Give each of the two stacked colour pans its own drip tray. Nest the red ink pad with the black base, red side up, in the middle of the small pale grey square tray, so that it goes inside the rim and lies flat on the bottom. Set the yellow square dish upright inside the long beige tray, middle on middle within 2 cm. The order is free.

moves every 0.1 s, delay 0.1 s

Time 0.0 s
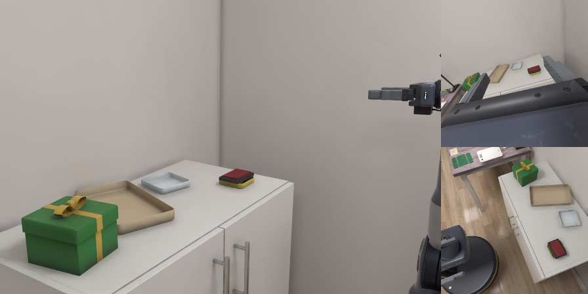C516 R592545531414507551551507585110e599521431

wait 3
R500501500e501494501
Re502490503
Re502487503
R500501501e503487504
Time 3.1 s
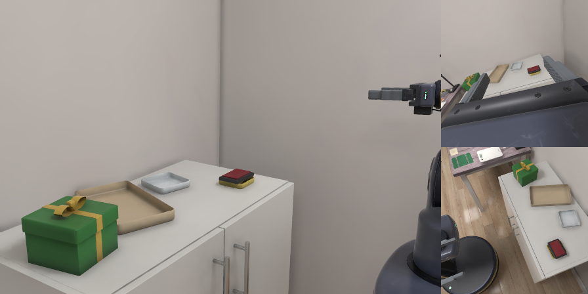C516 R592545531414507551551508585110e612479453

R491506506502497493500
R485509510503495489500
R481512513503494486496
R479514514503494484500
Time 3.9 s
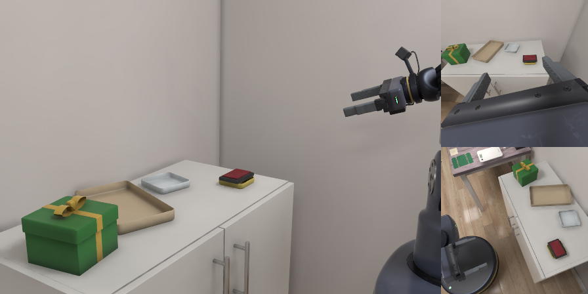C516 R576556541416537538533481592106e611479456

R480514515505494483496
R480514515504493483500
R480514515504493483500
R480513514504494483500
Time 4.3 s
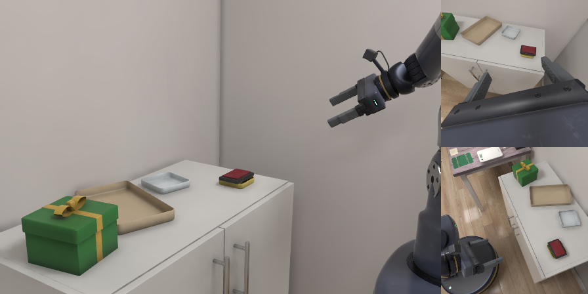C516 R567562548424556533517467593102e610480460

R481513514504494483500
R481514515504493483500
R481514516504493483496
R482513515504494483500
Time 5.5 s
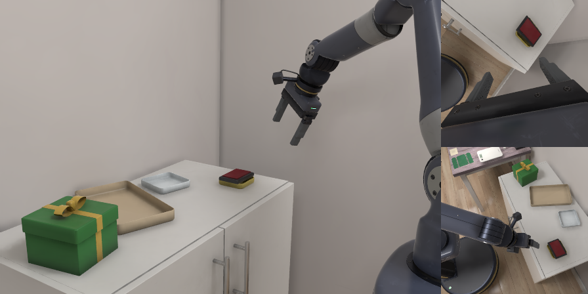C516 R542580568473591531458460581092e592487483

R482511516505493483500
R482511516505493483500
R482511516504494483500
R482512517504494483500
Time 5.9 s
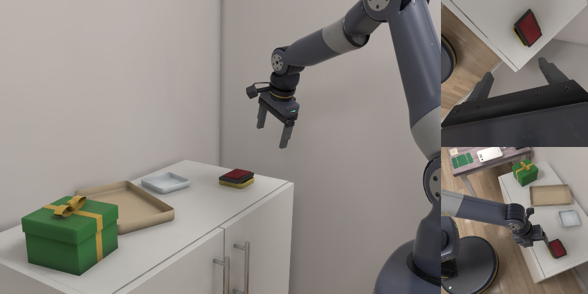C516 R534585575493593535440468573092e581494491

R482513517505493484496
R481516517505493484500
R479518518504493483500
R478522519504493483500
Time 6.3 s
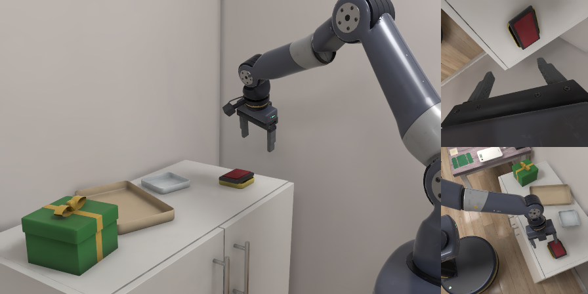C516 R526591582510591541428478566088e571502496

R477525520505493484500
R477527520505493484500
R478528519504494485500
R483523514503496489500
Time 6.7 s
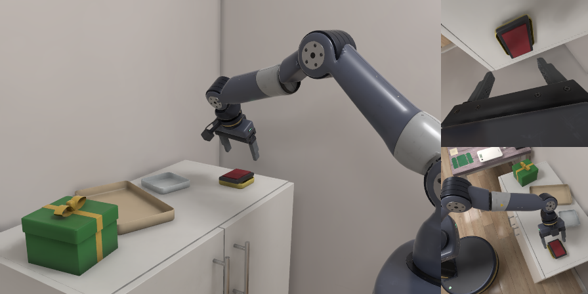C516 R516603590527583549418494557088e557521504

R489515510502497493500
R495506505
R499502501501499499500
hold
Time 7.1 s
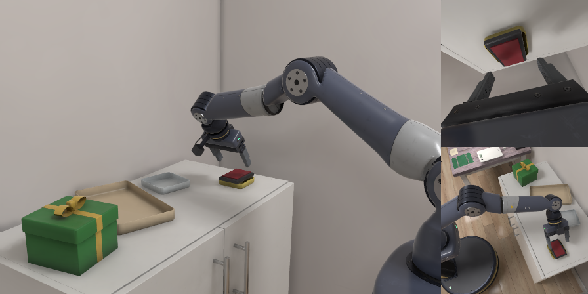C516 R511609594533579552415500553088e549535507

hold
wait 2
R501498500
R502498500
hold
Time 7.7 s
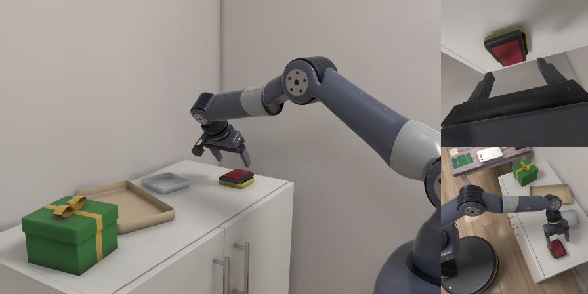C516 R511608594533579552415500553088e549535507

hold
hold
R503507500
R505515501
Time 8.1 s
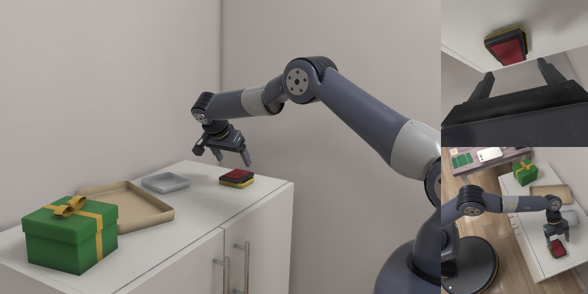C516 R512610594533579552415500553088e549535507

R506518502
R505516503
R504514503
R503512503
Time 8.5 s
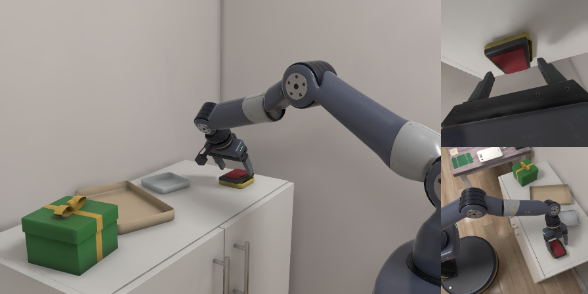C516 R514617596533579552415501553088e549538509

hold
R501501500
hold
R500500499500500501472
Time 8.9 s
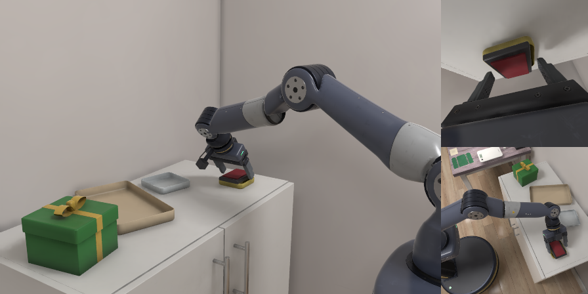C516 R514619596533579552415500553088e549539510

hold
hold
hold
hold
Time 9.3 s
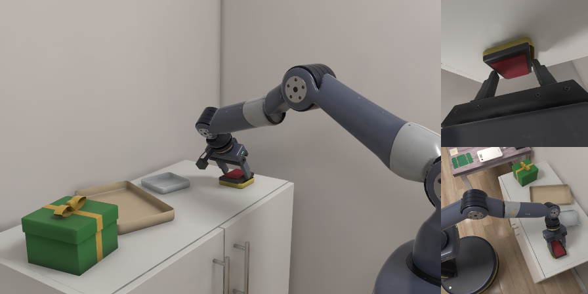C516 R514619596532579552415500553068e549539510

hold
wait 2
R501500500500500500490
hold
hold
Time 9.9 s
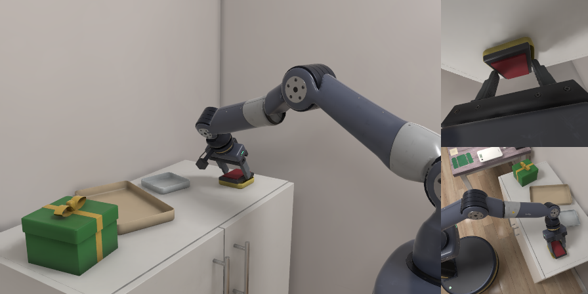C516 R514619596532579552415500553067e549539510

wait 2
R499490499500499500500
R496481499500496500500
R488482498500491500500
R480490498500486500500
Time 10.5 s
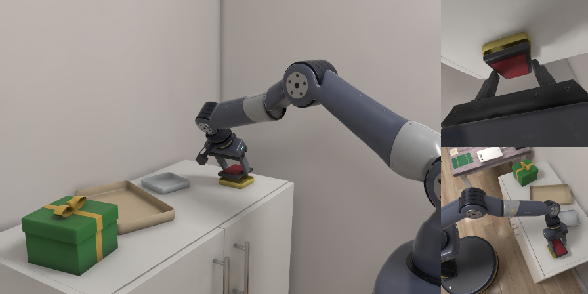C516 R511614596529579554412500547067e550535508

R476496497501483500500
R476497497501481500500
R476497497500481500500
R475497497500481500500
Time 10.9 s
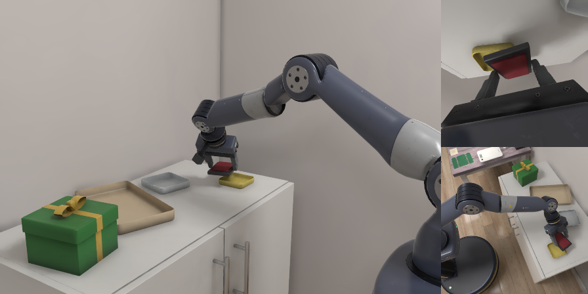C516 R502613595516579560403500525067e549533506

R475496497500481500500
R476497496500481500500
R476497496500482501500
R475497496500482501500
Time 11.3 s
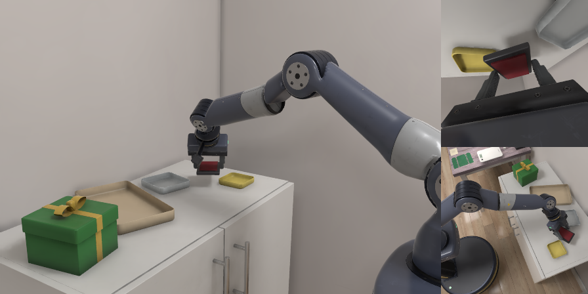C516 R491612593499579562400500497067e549531504

R475497496500481500500
R476498496500481500500
R476497495500482500500
R477497495500482500500
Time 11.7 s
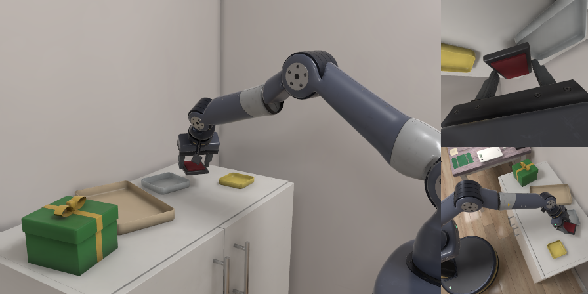C516 R478611591479579558406500466067e548532504

R476497495500482501500
R476498495500481501500
R475502494500482500500
R474506494500484500500
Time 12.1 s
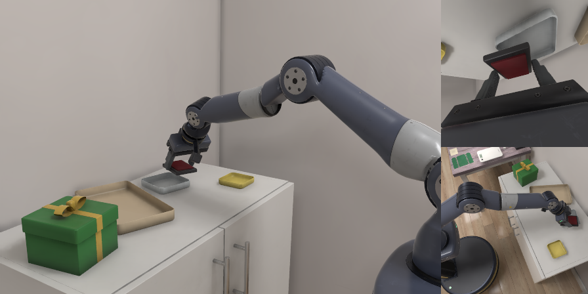C516 R467611589464579550419500442067e547536505

R477508495500488500500
R484508496500491500500
R492505497
R498501499
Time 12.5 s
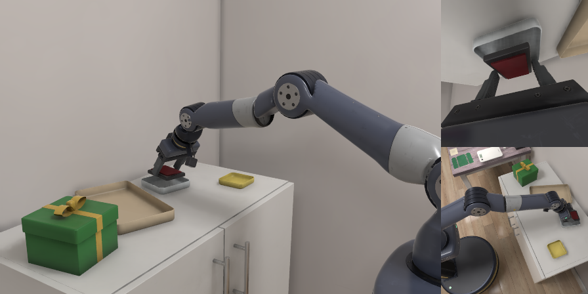C516 R460615587458579545427500431067e545543507

hold
hold
R501503500
R501508500500500501500
R501511500
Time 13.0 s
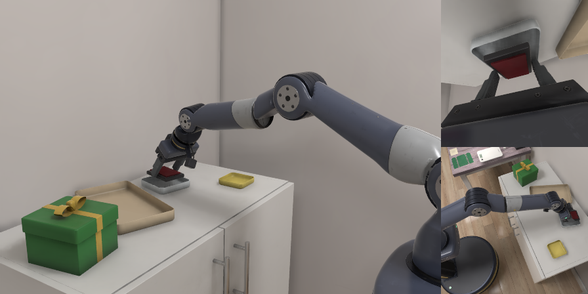C516 R459616587458579545427500431067e545544507

R501512500
R501511499
R501509499
R501505499
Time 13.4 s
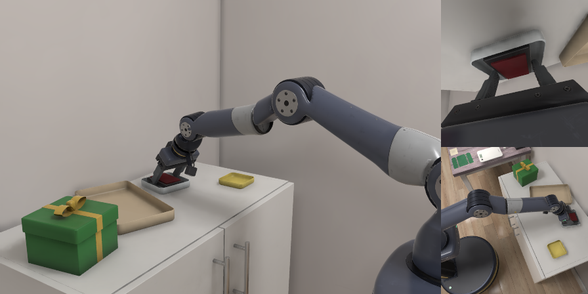C516 R459621587457579545427500431067e544546507

hold
hold
hold
R500499500500500500510
R500499500500500500508
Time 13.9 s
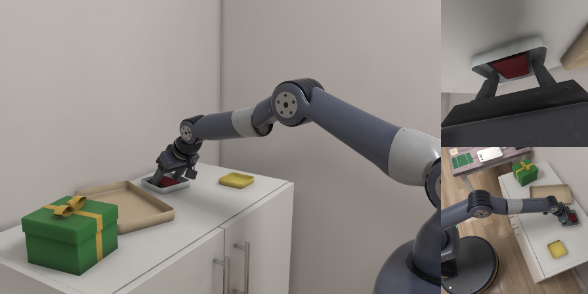C516 R459622587457579545427500431067e544547508

hold
hold
hold
hold
R501490500
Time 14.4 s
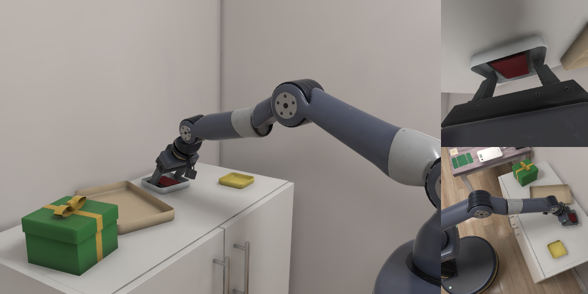C516 R459622587457579545427500431075e544547508

R502480500
R505472500
R510471500499499499500
R524480502499496499500
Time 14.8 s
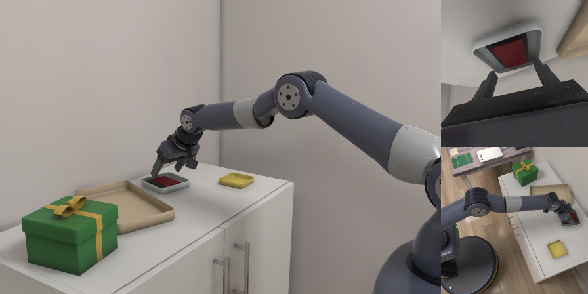C516 R461612587458579544428500431075e546540507

R539490504498494498510
R547495505498494498500
R548497505498494498515
R549499505498493497500
